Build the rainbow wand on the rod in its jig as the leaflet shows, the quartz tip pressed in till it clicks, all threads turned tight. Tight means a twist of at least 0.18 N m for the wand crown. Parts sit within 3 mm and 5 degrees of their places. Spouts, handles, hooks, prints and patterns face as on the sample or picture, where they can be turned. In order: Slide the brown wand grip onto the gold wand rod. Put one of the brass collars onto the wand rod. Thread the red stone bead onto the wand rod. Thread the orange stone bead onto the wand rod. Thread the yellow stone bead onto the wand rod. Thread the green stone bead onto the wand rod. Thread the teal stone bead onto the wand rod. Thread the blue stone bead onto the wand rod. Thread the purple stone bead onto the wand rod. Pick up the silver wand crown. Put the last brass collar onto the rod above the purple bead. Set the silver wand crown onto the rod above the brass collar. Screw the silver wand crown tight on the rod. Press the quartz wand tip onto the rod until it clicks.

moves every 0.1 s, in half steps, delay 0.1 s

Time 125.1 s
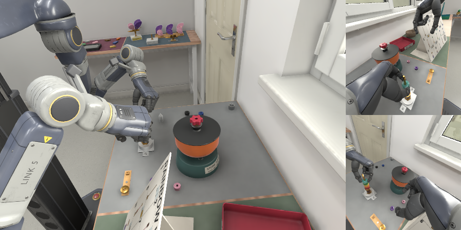C535 R470583355486593535593500538030t515516624i515577625m507544574r490540566l479539559e416589283 L464606406471587460421501561010t516472624i515439625m507455563r490457556l478458551e402611457

Ll500500501
Lt501494499i501506499
Lt500498500i500502500l501500500
Lt500501500i500499500l500500499
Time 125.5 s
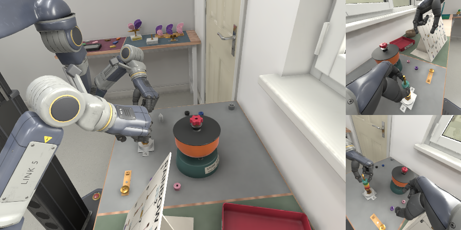C535 R470583355486593535593500538030t515516624i515577625m507544574r490540566l479539559e416589283 L464606406471587460421501561011t516472624i515438626m507455563r490457556l478458552e402611457

Lt500502500i500498500
Lt500503500i500497500
Lt500504500i500496500
Lt500506500i500492500m500499503r500502503l500500503
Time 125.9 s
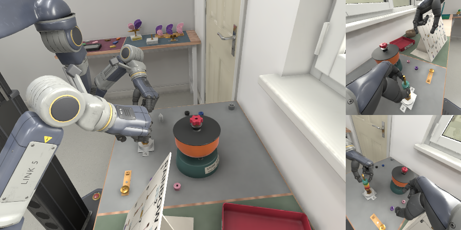C535 R470583355486593535593500538030t515516624i515577625m507544574r490540566l479539559e416589283 L464606406471587460421501561015t515475624i515435626m507455564r490457556l478458551e402611457

Lt500504500m500501507r500503504l501501504
Lm500500506r500502506l501502506
Lm500500505r500500504l501501503
Lm500501505r500500503
